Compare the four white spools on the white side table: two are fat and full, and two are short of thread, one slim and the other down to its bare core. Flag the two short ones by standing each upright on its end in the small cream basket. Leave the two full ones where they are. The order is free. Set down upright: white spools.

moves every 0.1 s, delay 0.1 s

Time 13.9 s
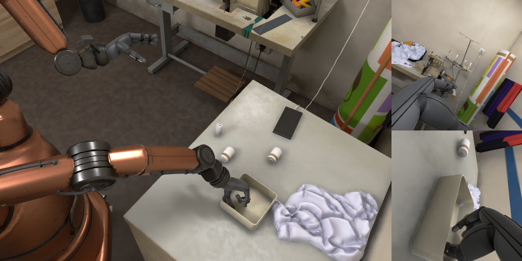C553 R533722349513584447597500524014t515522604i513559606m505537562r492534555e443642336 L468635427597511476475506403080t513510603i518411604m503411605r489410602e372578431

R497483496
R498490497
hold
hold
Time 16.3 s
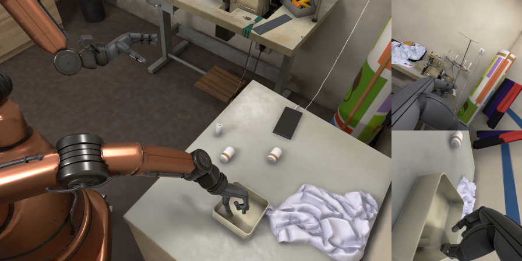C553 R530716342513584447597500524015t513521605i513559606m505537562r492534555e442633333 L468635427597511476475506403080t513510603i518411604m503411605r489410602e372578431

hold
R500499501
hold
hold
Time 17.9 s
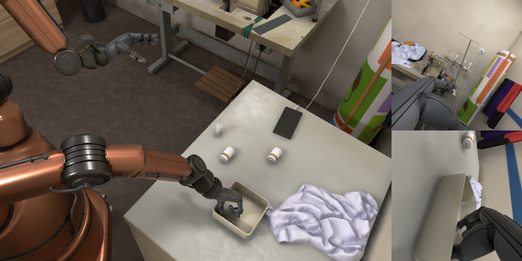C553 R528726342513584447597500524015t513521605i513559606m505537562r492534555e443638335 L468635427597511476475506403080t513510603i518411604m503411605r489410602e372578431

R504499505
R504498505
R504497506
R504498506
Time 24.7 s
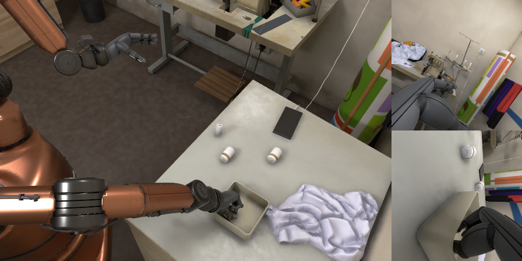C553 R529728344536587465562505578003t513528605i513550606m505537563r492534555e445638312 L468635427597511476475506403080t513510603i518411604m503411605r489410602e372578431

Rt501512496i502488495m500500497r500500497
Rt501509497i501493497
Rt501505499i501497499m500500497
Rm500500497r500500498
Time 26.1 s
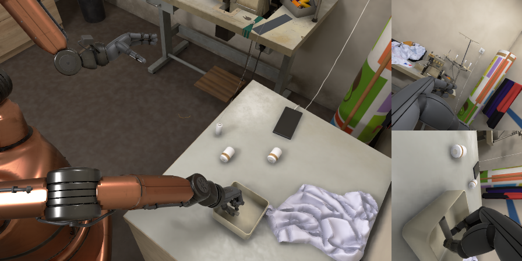C553 R529717345534586463568505573002t513529605i514549605m505537556r492535549e442627315 L468635427597511476475507403080t513510603i518411604m503411605r489410602e372578431

R479489504501517499500t500505498i500495498
R476498505501519499500m500500499e496490503
R475499505501519499500t501505498
R474500505500519499500i501496499
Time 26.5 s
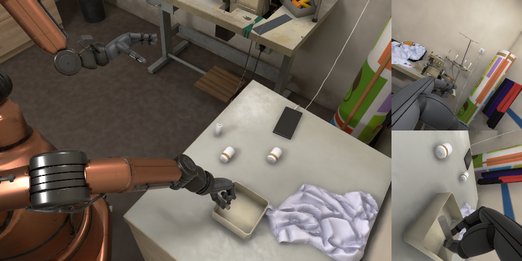C553 R519712346524587456584503553002t513529604i513549605m505537555r492535549e440621317 L468635426597511476475506403080t513510603i518411604m503411605r489410602e372578431

R475500505500519499500
R475499506500519499500
R475499505501519499500t500504499
R475501505501519500500
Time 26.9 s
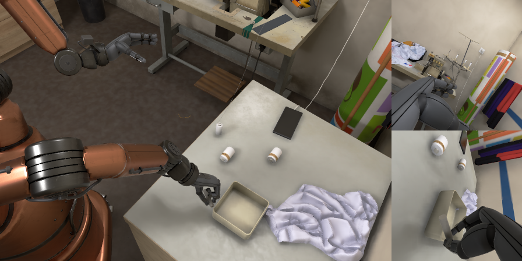C553 R508712348513586451596501528002t514529604i514550605m506537555r492535549e438618323 L468635427597511476475506403080t513510603i518411604m503411605r489410602e372578431

R475503505500519500500
R477512504500517499500i500495499m500500501
R480522503500515499500
R485526502500511500500
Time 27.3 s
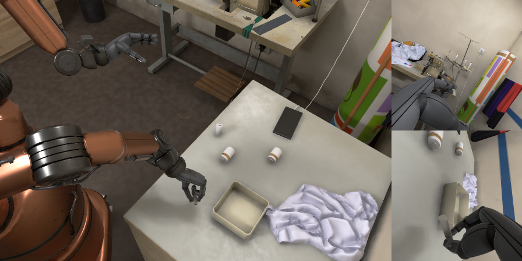C553 R497716350501587450600500501002t514529604i513549605m506537555r492535549e439621329 L468635427597511476475506403080t513510603i518411604m503411605r489410602e372578431

R490525502500508500500
R495515501t500506498i501494498
hold
hold
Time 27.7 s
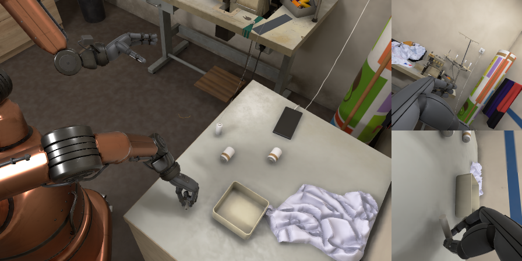C553 R493724351496587450600500491002t514529604i513549605m506537556r492535549e440626332 L468636427597511476475506403080t513510603i518411604m503411605r489410602e372578431

R500505500
R500510500501500500500
R500510500
R500507500
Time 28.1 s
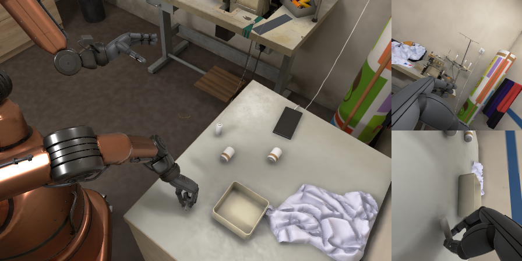C553 R493727351496587451600500491002t513529604i513549605m506537556r492535549e441627333 L468635427597511476475506403080t513510603i518411604m503411605r489410602e372578431

R500506500
R500505499501500500500t500504499i501496499
Rt500501500i500499500
Rt500499500i500501500
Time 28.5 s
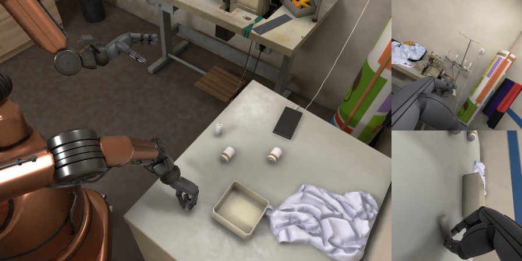C553 R493729351496587452600500491002t513529604i513549605m506537556r492535549e441629333 L468635427597511476475506403080t513510603i518411604m503411605r489410602e372578431

R500500500t500497500i499503500
Rt500495500i499505500
Rt500491500i500509499m500499502r500499503
Rt500494500i500507499m500499504r500499504
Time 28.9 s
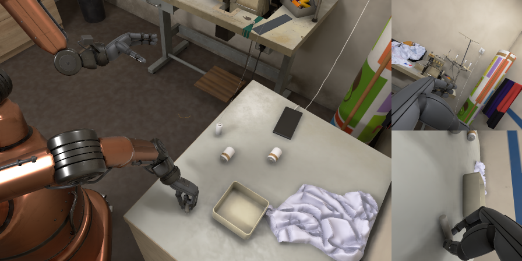C553 R493730351496588452600500491006t513526604i513552606m506537556r492535549e441629333 L468635427597511476475506403080t513510603i518411604m503411605r489410602e372578431

Ri500504500m500500504r500499504
Rm500500504r500500503
Rm500500502r500500502
Rm500500502r500500502
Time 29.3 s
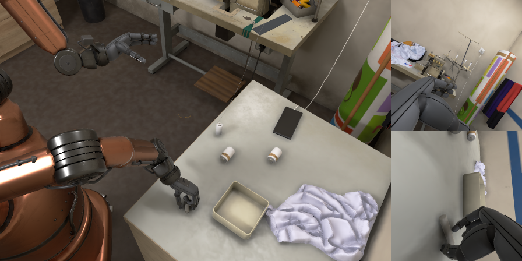C553 R493730351496588452600500491015t513520604i513559606m506536561r492534555e441629333 L468635427597511476475506403080t513510603i518411604m503411605r489410602e372578431

hold
hold
R500495499507500499500
R500490498515500499500
R499488497518500499500
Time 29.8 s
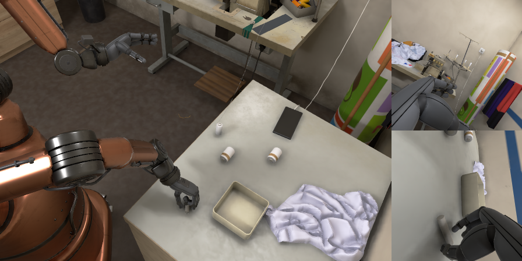C553 R494728351497592461600500491015t513520604i513559606m506536562r492534555e441626328 L468635427596511476475506403080t513510603i518411604m503411605r489410602e372578431

R499490496518500499500
R500492496519500498500
R500493495519500498500e497491465
R499494495518500499500
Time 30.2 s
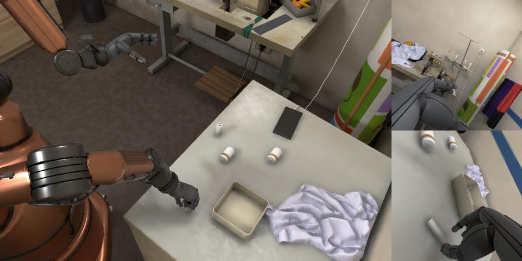C553 R493724350500599488600499491015t513520604i513558606m506536562r492534555e439620315 L468635427597511476475506403080t513510603i518411604m503411605r489410602e372578431

R499495494518500499500
R499496493518500499500
R499497493518500499500
R499498493518500498500
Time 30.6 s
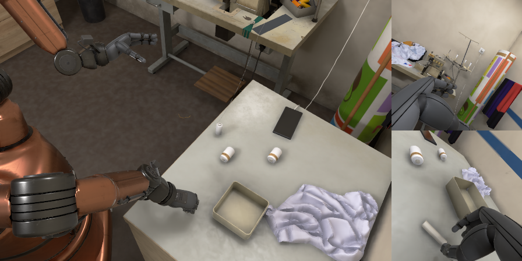C553 R493722348501599515600500491015t513520604i513558606m506536562r492534555e437620300 L468635427596511476475506403080t513510603i518411604m503411605r489410602e372578431

R499499493518500498500
R499499493519500499500
R499500493519500499500
R499500492518500498500
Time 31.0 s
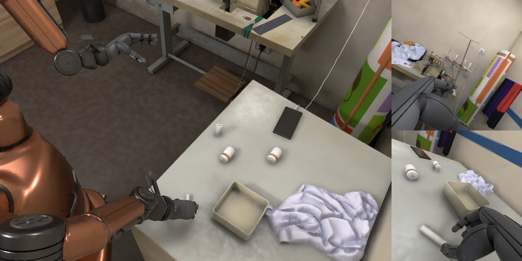C553 R493722347504591542600500490015t513520604i513558606m506536562r492534555e434627283 L468635427596511476475506403080t513510603i518411604m503411605r489410602e372578431

R499501492518500498500
R499501493518500499500
R499501493517500499500
R500500495511500499500
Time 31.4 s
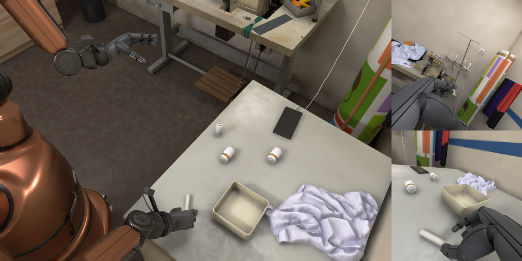C553 R493721344506577564600500490015t513520604i513558606m506536562r492534555e427642266 L468635427596511476475506403080t513510603i518411604m503411605r489410602e372578431

hold
hold
hold
R500507508500499500500
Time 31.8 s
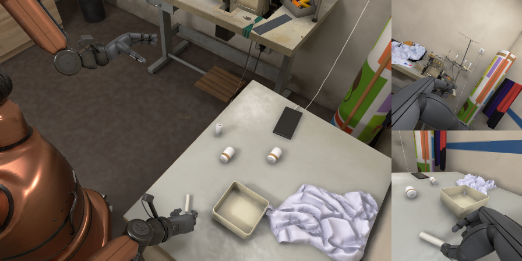C553 R493721344506575566600500490015t513520604i513558606m506536562r492534555e426645264 L468635427597511476475506403080t513510603i518411604m503411605r489410602e372578431

R501513515
R501515515
R501513509
R500511505
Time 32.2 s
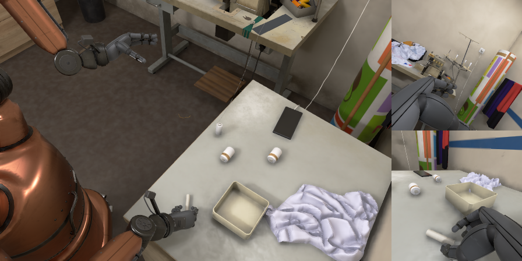C553 R493727349506574566600500491015t513520604i513558606m506536562r492534555e429651267 L468635427597511476475506403080t513510603i518411604m503411605r489410602e372578431

R500509503e500513500
R500505502e499511499
Re499505499
R499501500
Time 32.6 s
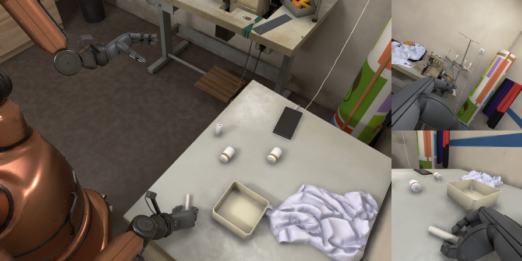C553 R493729350506575566600500491015t513520604i513558605m506536562r492534555e429654267 L468635426597511476475507403080t513510603i518411604m503411605r489410602e372578431

Rt500504501i500495500
hold
Rt499504500i500494500
Rt499505500i500494500
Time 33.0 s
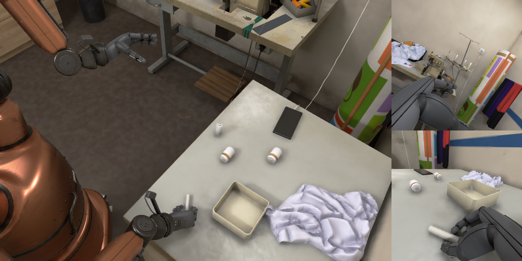C553 R493729350506574567600500491010t514523605i513554606m506536562r492534555e429655267 L468635427597511476475506403080t513510603i518411604m503411605r489410602e372578431

Rt499506500i500494500
Rt499505500i500493500
R500501500500500500500t499506500i501493500
hold
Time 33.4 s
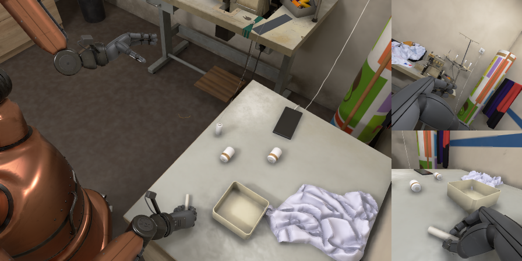C553 R493729350506574567600500491004t514527605i513550606m506536562r492534555e429654267 L468635427597511476475506403080t513510603i518411604m503411605r489410602e372578431

Rt500506498i501493497
Rt500511496i502489495m500500498r500500498
Rt500515494i502486493m500500497
R499501500i502487495r500500497
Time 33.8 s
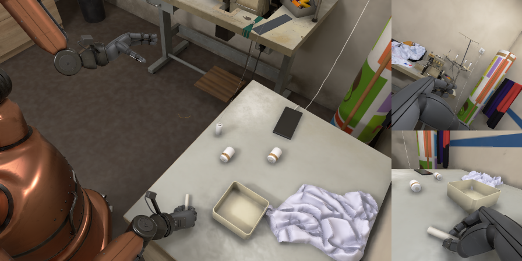C553 R493729350506574567600500491001t514528605i514548606m506537560r492534554e429655267 L468635427597511476475506403080t513510603i518411604m503411605r489410602e372578431

Ri502486495m500500497
Rm500500497r500500498
Rr500500498
R500499499
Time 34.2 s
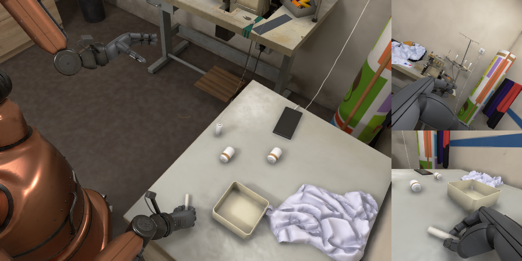C553 R493729350506574567600500491001t514529604i513548606m506537557r492534552e429655267 L468635427597511476475506403080t513510603i518411604m503411605r489410602e372578431

R501488499499499500500m500500497r500500498
R503475500496499499500t500512496i502487495r500500498
R506469500490498498500t501508498i502491497
R510470499485496498500t501506499i501492498m500501499r500501498
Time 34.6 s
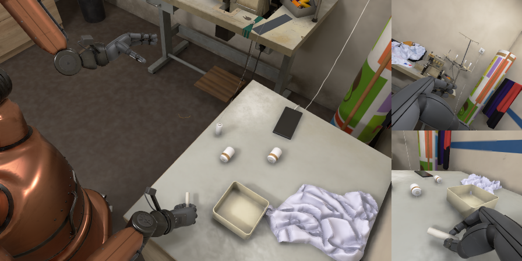C553 R495721350506579561600498493001t513529604i513548606m506537554r492534549e431642270 L468635426597511476475507403080t513510603i518411604m503411605r489410602e372578431

R512472499482496497500t501507498i501492497r500501499
R512475499481496497500t501509498i501490497
R512477499481496497500t501508498i501493498m500500501
R513479498482496497500t501509497i502492497
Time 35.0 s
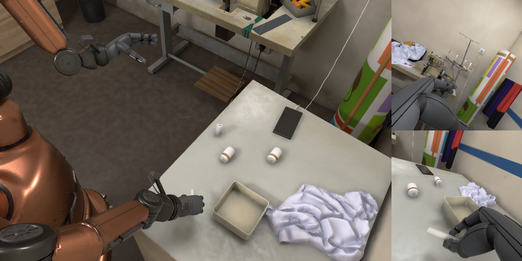C553 R500711348506592538600493501002t513528605i513548606m506538554r492535548e433619287 L468635427597511476475506403080t513510603i518411604m503411605r489410602e372578431

R514481498482496497500t500507498
R514483498481496497500i501492497
R516485498481496497500t501508498
R516489498481496497500t501509497i501491497
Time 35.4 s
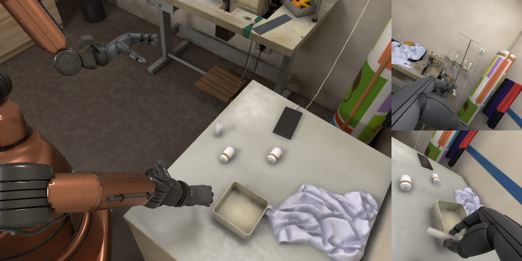C553 R506704346508599512599491509002t513528605i513548606m506537555r492535548e432607308 L468635427597511476475506403080t513510603i518411604m503411605r489410602e372578431

R517491498481496497500t502511497i502489497m500500499r500501499
R518493498481496497500t502512496i502488496
R519495497482496497500t501513496i502486495m500500498
R520496497481496497500t501514495i502485494e497511544
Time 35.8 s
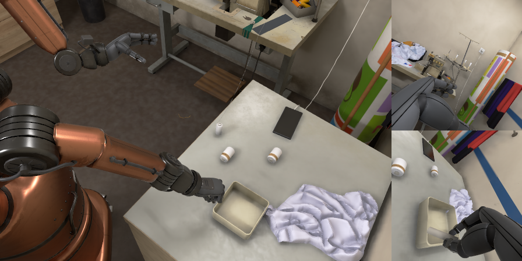C553 R514702344512598485598491519002t514529605i513548606m506537554r492536547e430605330 L468635427597511476475506403080t513510603i518411604m503411605r489410602e372578431

R521497496481496497500e502515526
R521500495481496497500e507517512
R521502494481496497500t501512496i502488495r500500499
R522503495481496497500t501513496i502487495
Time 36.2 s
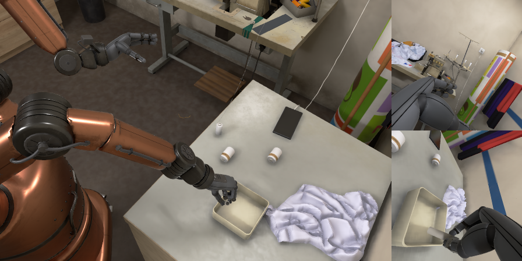C553 R524701341518589459596493527001t514529605i513547606m506537553r492536547e433613338 L468635426597511476475507403080t513510603i518411604m503411605r489410602e372578431

R522503496481496497500t501514495i502486494
R522502495481496496500
R522503495482495496500
R520503495483496497500
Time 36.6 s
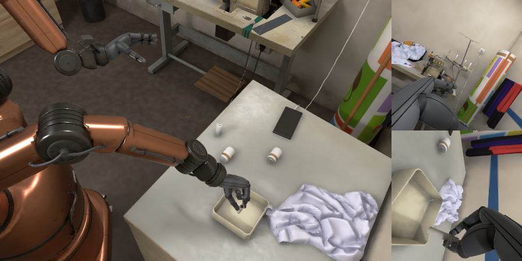C553 R533702338525574437594498535001t514529605i513548606m506537553r492536547e437624342 L468635427597511476475506403080t513510603i518411604m503411605r489410602e372578431

R513501497489498498500
R504500499496499499500t501512497i502488496
Rt501508498i502492498
Rt501507498i501493498m500500501r500500501
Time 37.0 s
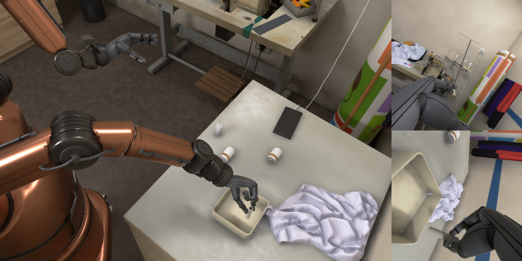C553 R537702337528567431593500537002t514529605i513548606m506537553r492536547e438628343 L468635427597511476475506403080t513510603i518411604m503411605r489410602e372578431

R500502500r500500502
R500516499m500500502
R500530498501500499500r500499502
R500532499
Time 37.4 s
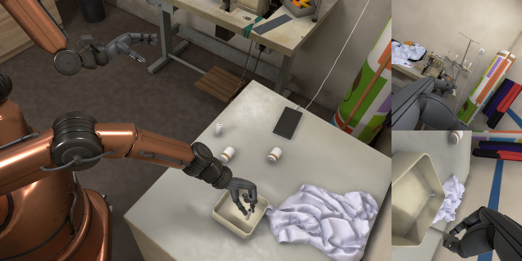C553 R537709337528567431593499537002t514528605i513548606m506537555r492536548e439633343 L468635427597511476475506403080t513510603i518411604m503411605r489410602e372578431

R500526500
R500520499
R500516499
R500511500
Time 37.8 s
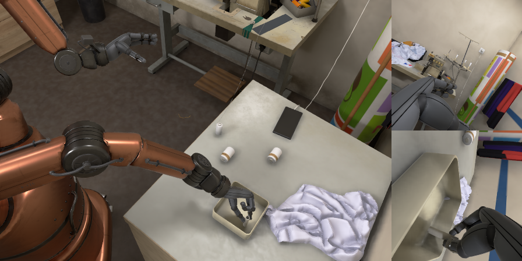C553 R537718336528567431593499537002t514528605i513548606m506537555r492535549e441639344 L468635427597511476475506403080t513510603i518411604m503411605r489410602e372578431

R500508500
Re500505503
hold
Rt501508498i502491497
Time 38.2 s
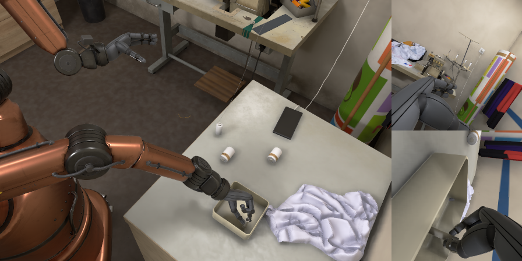C553 R537721336528567431593498537002t514528605i513548606m506537555r492535549e441642345 L468635427597511476475506403080t513510603i518411604m503411605r489410602e372578431

hold
Rt500506499i501493498
Rt500502499i500498499
Rt500499500i499501500
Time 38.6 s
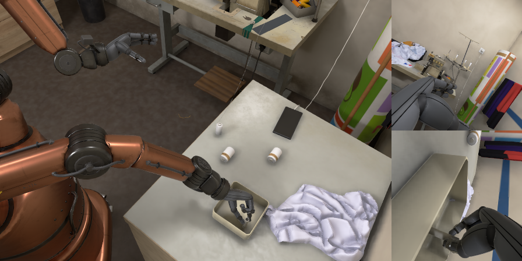C553 R537721336528567431593498537003t513528605i513548606m506537555r492535549e441642345 L468635427597511476475506403080t513510603i518411604m503411605r489410602e372578431

Rt500497500i499503500
Rt500495500i499505500
Rt500490499i499512499m500499503r500499503
Rt500494499i500509499r500499504
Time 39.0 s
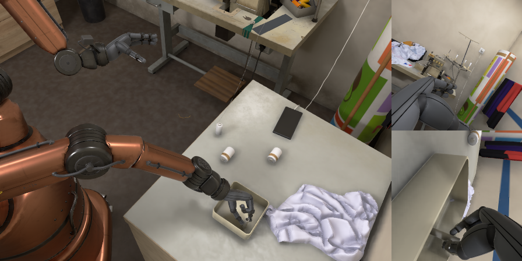C553 R537721336528567431593499537008t513524605i513552606m506537555r492535549e441643345 L468635427597511476475506403080t513510603i518411604m503411605r489410602e372578431

Ri500505500r500499505
Rt499500500i500501500m500500502
Rm499500504r500500502
Rm499500504r500500501
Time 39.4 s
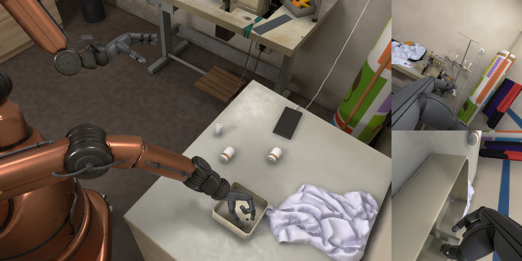C553 R537721336528567431593499537016t513519604i513559606m506536558r492534554e441643345 L468635427597511476475506403080t513510603i518411604m503411605r489410602e372578431

Rm500500502r500500501
Ri500499500m500500502
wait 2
R496483508t500493500i500507500
R493468516501500500500i500507500
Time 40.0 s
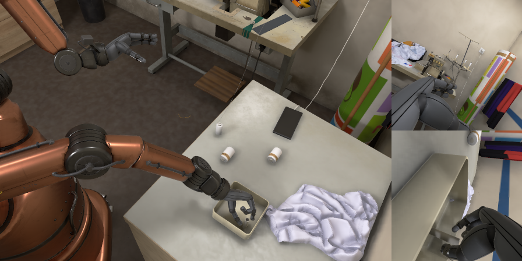C553 R537718338528567431593499537016t512519604i513559606m505536562r492534555e440640345 L468636426596511476475506403080t513510603i518411604m503411605r489410602e372578431

R491466525507502500500t500494500
R491474529512505500500
R492483529516507500500
R493491527517507501500
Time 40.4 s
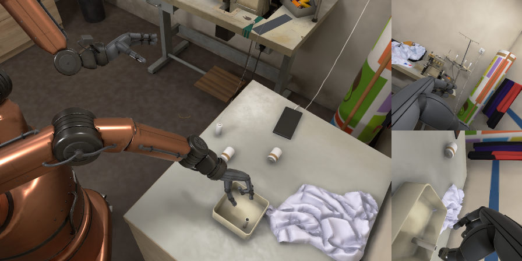C553 R533707350525577441595493530025t512513604i513565606m505536563r492534555e437630346 L468635427597511476475506403080t513510603i518411604m503411605r489410602e372578431

R494494526517507501500
R494493527517507500500
R494494527517506500500e496494504
R494494527517506500500
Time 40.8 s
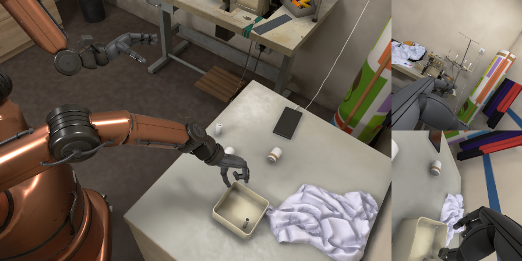C553 R530705362519590461598487518025t512513604i513565606m505536563r492534555e436627347 L468635427597511476475506403080t513510603i518411604m503411605r489410602e372578431

R494494526517507500500
R494495526518507500500
R494495527518507500500
R493497527517507500500
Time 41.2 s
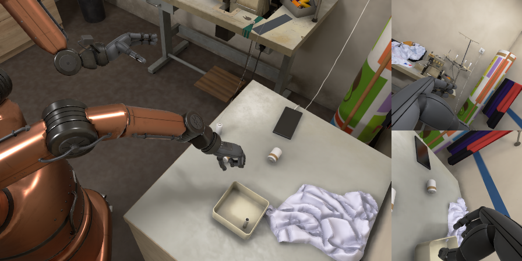C553 R528703373517597481599484505025t512513604i513565606m505536563r492534555e436626347 L468635427597511476475506403080t513510603i518411604m503411605r489410602e372578431

R494498526517506500500
R493499526518506500500
R493500526517507500500
R493500527517507500500
